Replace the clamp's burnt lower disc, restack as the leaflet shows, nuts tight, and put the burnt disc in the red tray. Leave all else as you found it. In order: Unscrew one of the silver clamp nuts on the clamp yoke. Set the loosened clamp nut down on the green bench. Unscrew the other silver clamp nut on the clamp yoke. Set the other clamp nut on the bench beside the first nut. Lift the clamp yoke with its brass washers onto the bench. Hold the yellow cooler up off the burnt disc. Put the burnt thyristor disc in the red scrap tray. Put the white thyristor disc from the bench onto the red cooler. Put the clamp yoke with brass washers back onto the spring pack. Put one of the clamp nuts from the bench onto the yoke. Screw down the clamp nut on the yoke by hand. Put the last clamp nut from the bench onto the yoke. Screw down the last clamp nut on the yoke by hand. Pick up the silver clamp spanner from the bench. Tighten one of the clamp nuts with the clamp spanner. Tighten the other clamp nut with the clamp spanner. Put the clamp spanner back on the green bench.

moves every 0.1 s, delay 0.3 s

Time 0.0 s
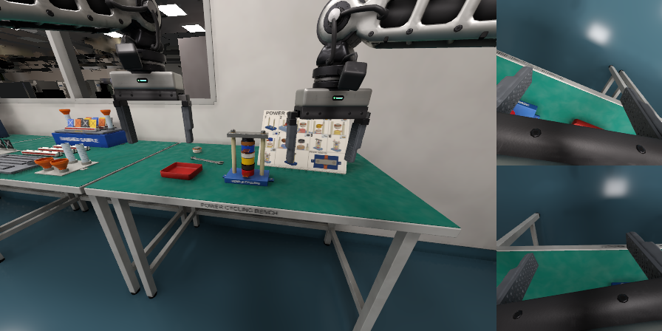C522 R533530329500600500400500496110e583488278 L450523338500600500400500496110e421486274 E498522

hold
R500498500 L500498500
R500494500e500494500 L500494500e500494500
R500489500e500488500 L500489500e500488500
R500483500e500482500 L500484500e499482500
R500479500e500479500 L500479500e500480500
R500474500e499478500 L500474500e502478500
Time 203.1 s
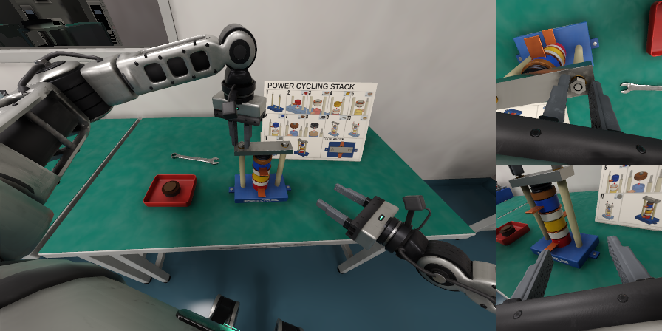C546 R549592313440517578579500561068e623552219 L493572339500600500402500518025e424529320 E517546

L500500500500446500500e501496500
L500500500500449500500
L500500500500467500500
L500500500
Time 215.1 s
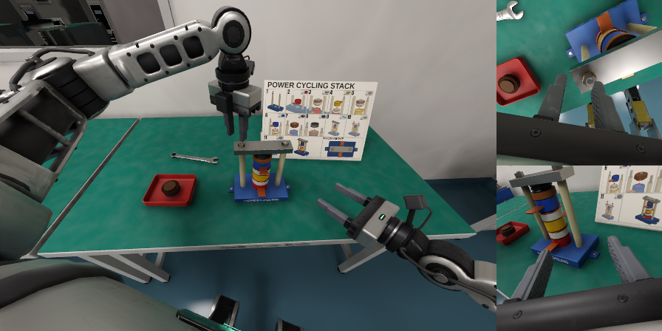C546 R549591313440517578579500561068e623552219 L487566343500600500587500450036e421528319 E517546

L465528526500455500506
L465533527500450500500
L462538529500448500505
L460542530500448500500e490511494
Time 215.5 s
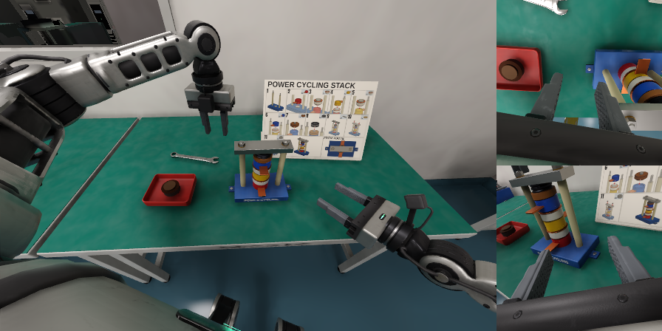C546 R549591313440517578579500561068e623552219 L471575355500600500600500502047e412531315 E517546

L459544531500449501506
L459543532501450501500
L461542530501453500500
L469533523501463500500
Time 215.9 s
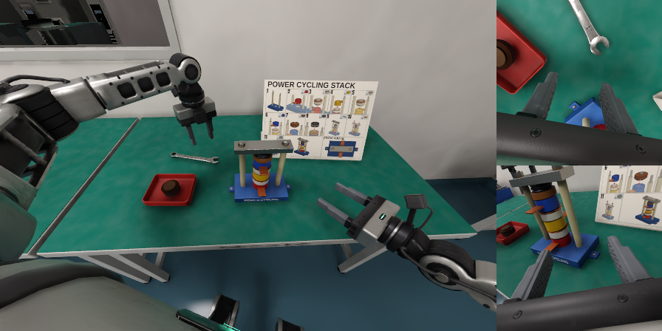C546 R549591313440517578579500561068e623552219 L454592368500600499570500571058e408537313 E517546

L480522516501476500500
L491510508501488500500
L497503503500496500503
hold
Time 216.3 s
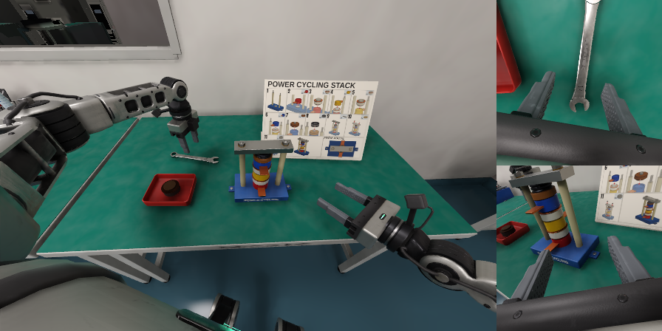C546 R549591313440517578579500561068e623552218 L440607378500600500522500597058e410543313 E517546

hold
hold
hold
L496507501500500500490
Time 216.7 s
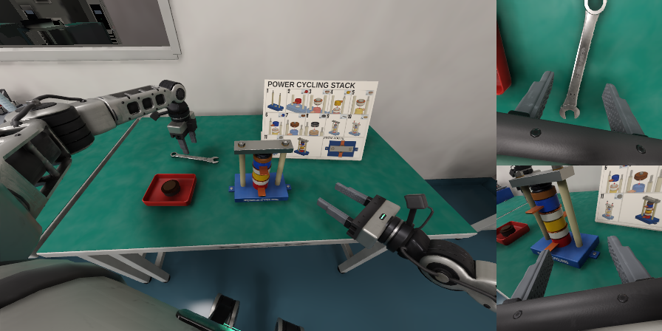C546 R549591313440517578579500561068e623552219 L439607379500600500519500598061e410543314 E517546

L491515502500499500476
L487524502500498500500
L487529502500498500495
L491526501
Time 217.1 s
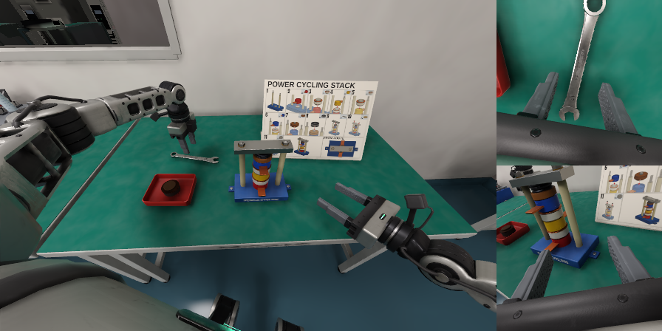C546 R549591313440517578579500561068e623552219 L438610379500600500518500598037e410544313 E517546

L497519501
L500512500
L500508500
hold
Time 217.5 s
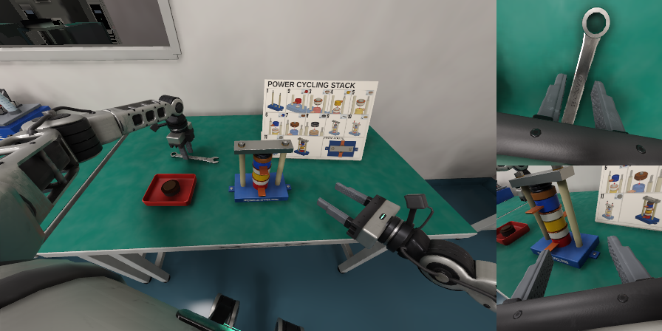C546 R549591313440517578579500561068e623552219 L434621380500600500517500599032e412549313 E517546

L500502500500500500468
hold
hold
hold
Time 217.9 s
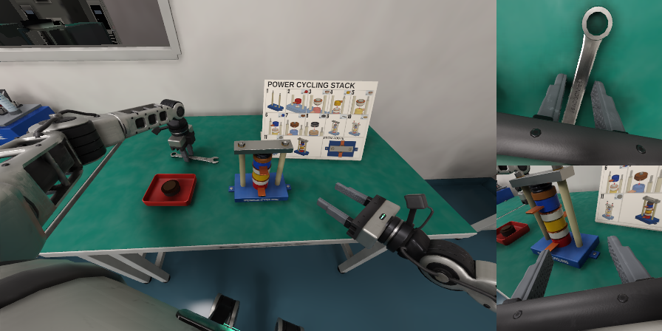C546 R549591313440517578579500561068e623552219 L434622380500600500517500599025e413549313 E517546

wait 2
L500498500
L500494500
L500486500
L500481500e495489500
L500483500
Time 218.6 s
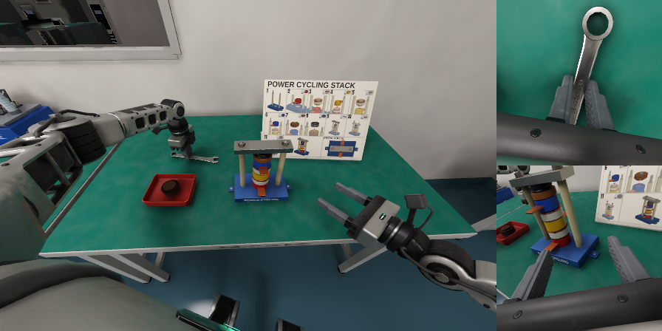C546 R549591313440517578579500561068e623552218 L434622380500600500517500599017e413549313 E517546

L500489500
L500494500
L500497500
hold
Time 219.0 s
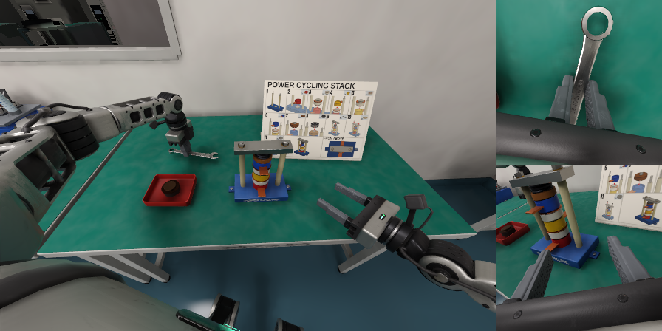C546 R549591313440517578579500561068e623552219 L434616380500600500517500599017e411546313 E517546

hold
L504495498500496500500
L510488495500490500500
L516479492500483500500
L521473489500478500500
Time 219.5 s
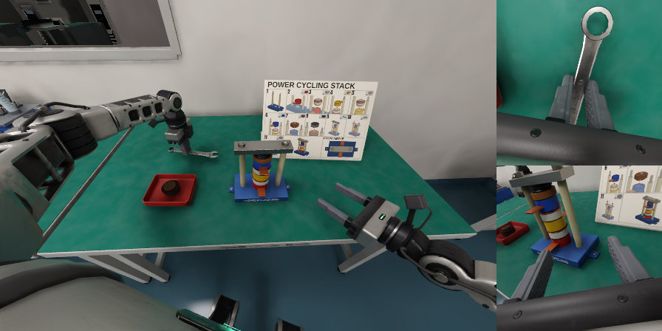C546 R549591313440517578579500561068e623552219 L434615380500600500516500599017e410546313 E517546

L524470487500474500500
L526469486500473500500
L526468487500473500500
L526468487499473499500e502489502
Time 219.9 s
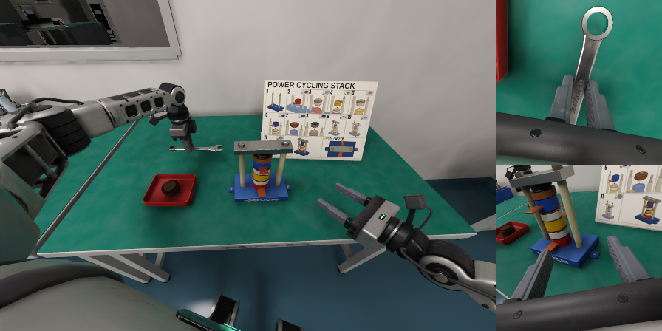C546 R549591313440517578579500561068e623552219 L441606376500600500489500599017e408542312 E517546

L526469486499473499500e504487504
L526469486500473500500
L526470486500473500500
L526470487500473499500
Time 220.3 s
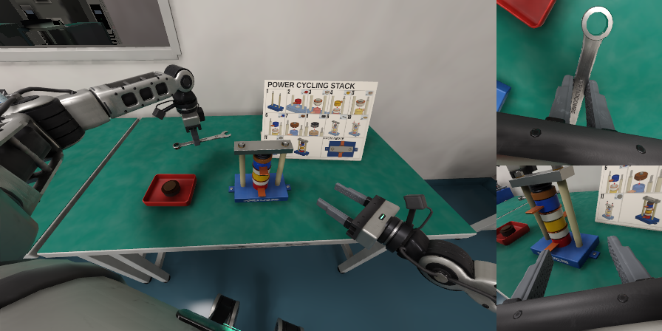C546 R549591313440517578579500561068e623552219 L453593370500600500451500587017e409538313 E517546

L525473487500473499500
L526474487500473500500
L526477487500473500500
L526478487500473500500
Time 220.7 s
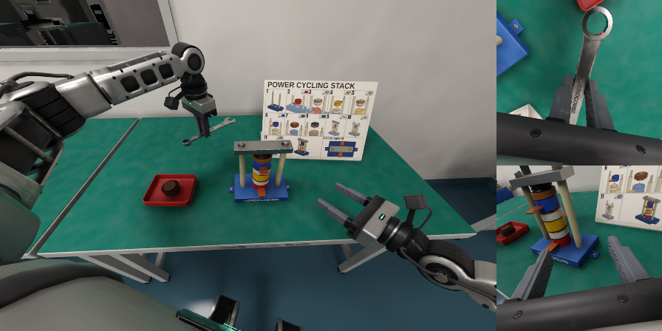C546 R549591313440517578579500561068e623552219 L464580364500600500421500561017e412534316 E517546

L525481487500473499500e514491507
L526482487500473499500e514490505
L527484485500473500500e517489506
L530486484500474500500e517486505
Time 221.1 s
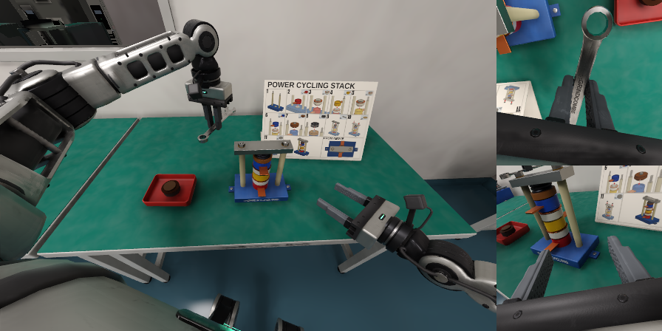C546 R549591313440517578579500561068e623552219 L475570359500600500403500525017e418531318 E517546

L533488483500474500500e520485505
L536490482500473499500
L537493481500473499500
L537497481500473500500
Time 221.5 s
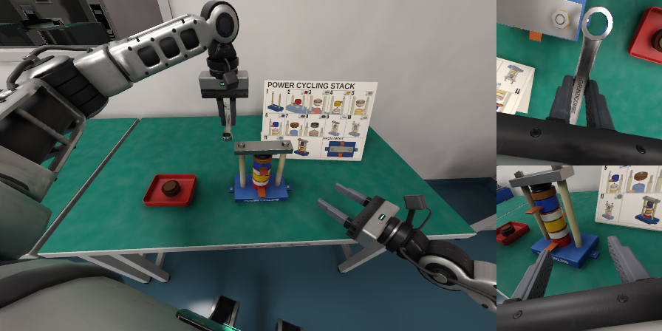C546 R549591313440517578579500561068e623552219 L487564353500600500401500486017e426525321 E517546

L537502481500473500500
L537506481500473499500
L537508481500473499500e527498501
L536508481500472500500e529498500
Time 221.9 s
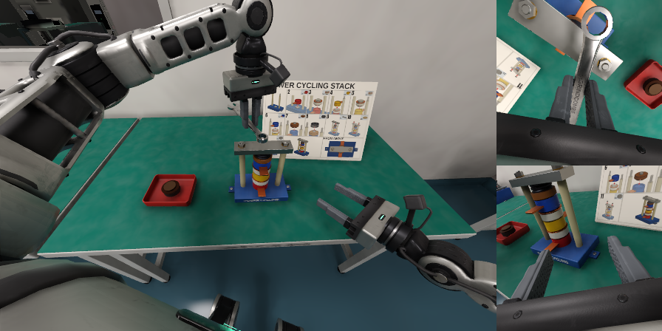C546 R549591313440517578579500561068e623552219 L503562344500600500414500449017e438524323 E517546

L536507481500473500500
L535508481500474500500
L528509484501477500500
L519510488501482500500
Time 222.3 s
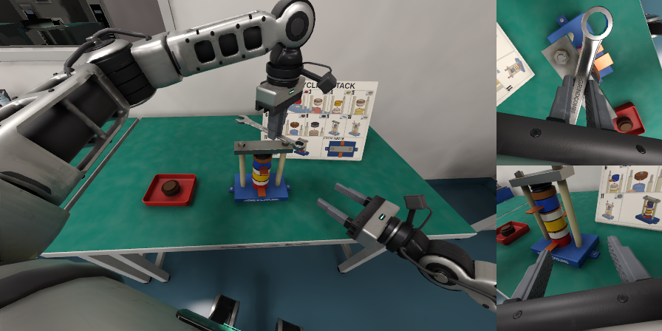C546 R549591313440517578579500561068e623552219 L518565336500600500441500419017e451524323 E517546

L505510494500490499500
L494510498
L489506500
L489502500
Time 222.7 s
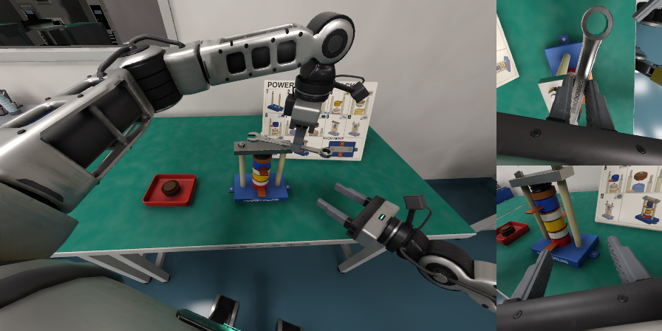C546 R549591313440517578579500561068e623552219 L529569330500600500468500405017e458526323 E517546

L490500500500500501500
L489500500500501502500
L487500499500502502500
L486501498500503502500
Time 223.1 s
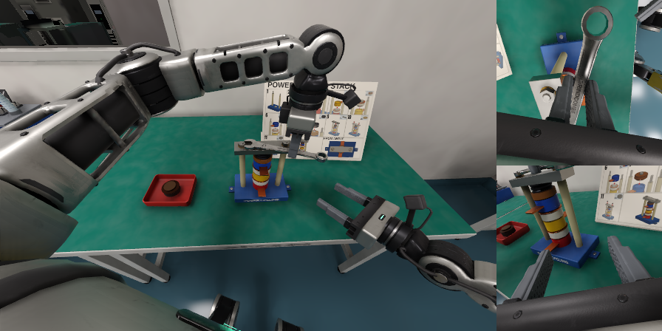C546 R549591313440517578579500561068e623552219 L525571330502600500468501405017e453527323 E517546

R498500501 L485501499500503503500
L484502500500502503500
hold
R500499499 L494501500
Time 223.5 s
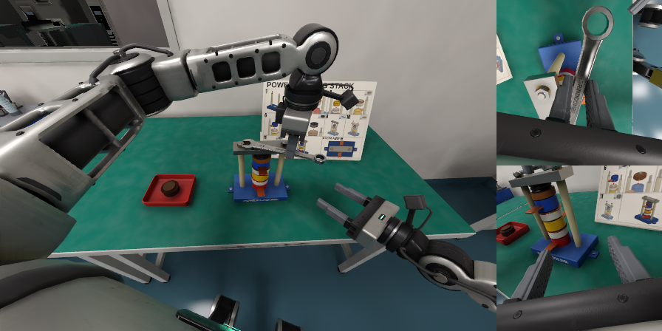C546 R549591313440517578579500561068e622552219 L524571328503600500462501407017e450528324 E517546

hold
L494500500
hold
L497500502500498502500
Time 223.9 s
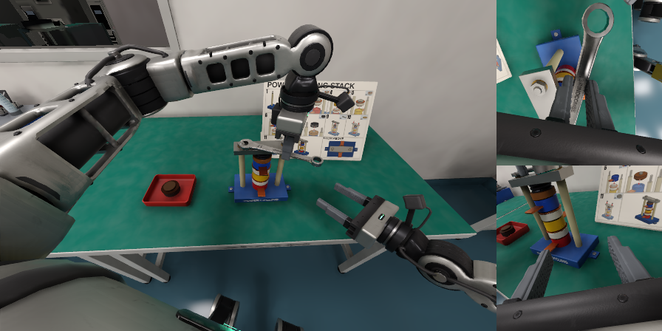C546 R549591313440517578579500561068e623552219 L522571328502600500461501408017e449528323 E517546

R499500500 L500500504500496502500
L505500504500495502500
L510499503500496501500
L514499501
L514499499500499500500
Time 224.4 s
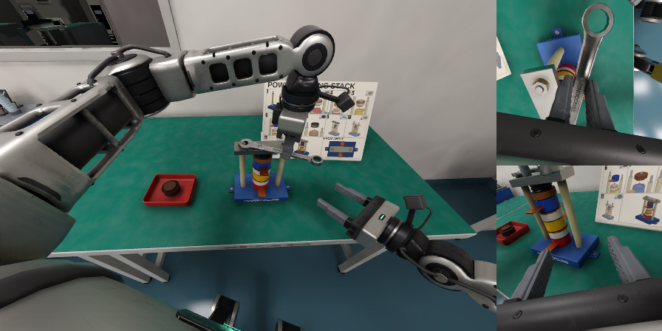C546 R549591313440517578579500561068e623552219 L523571329500600500465500406017e452528323 E517546

L509499499
hold
hold
L500500500
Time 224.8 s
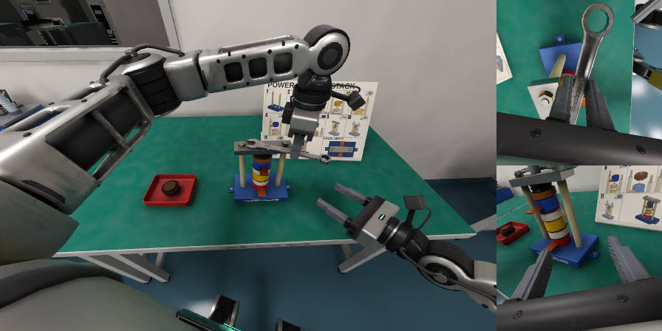C546 R549591313440517578579500561068e623552219 L528571329500600500467500406017e457527323 E517546

L500500501500499500500
L498499506500495500500
L496498511500491500500e496494500
L493498509500492500500e495496501
L491499504e491498501
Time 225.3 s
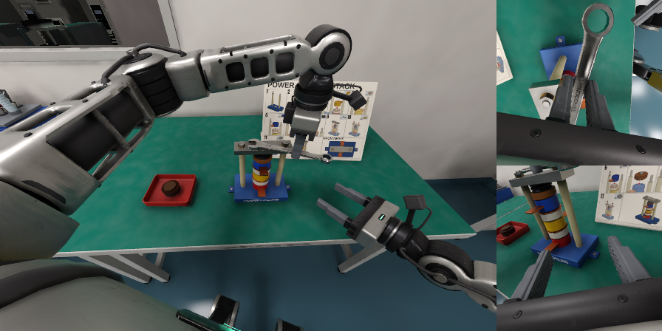C546 R549591313440517578579500561068e623552219 L528571330500600500469500405017e457527323 E517546

L490500501e489500501
L489500500500500501500
L490499497500503501500
L489500496500504502500
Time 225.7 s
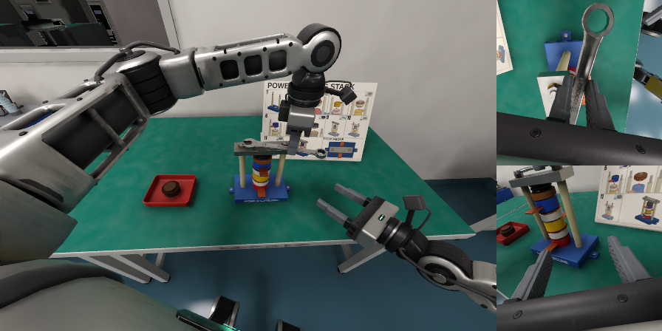C546 R549591313440517578579500561068e623552219 L525571333501600500476500403017e453526323 E517546

L489500496500504503500
L489500497500504503500
L493500498
hold
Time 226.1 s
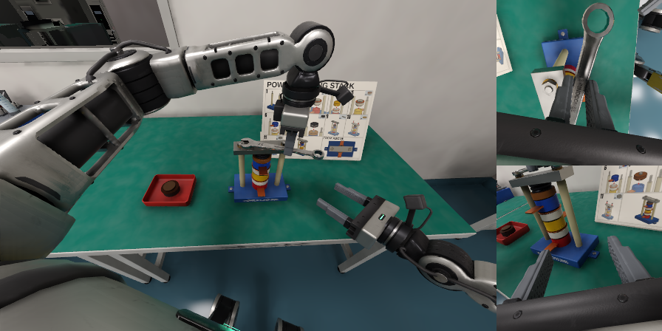C546 R549591313440517578579500561068e623552219 L522571331501600500470500405017e450526323 E517546

hold
hold
hold
L496501491500508500500
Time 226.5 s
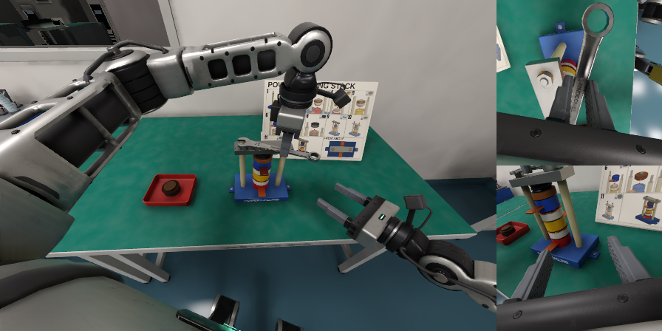C546 R549591313440517578579500561068e623552219 L521571330500600500468500405017e450526323 E517546

L493503483500516500500
L490503480500518500500
L489502480499518500500
L487501480498519500500
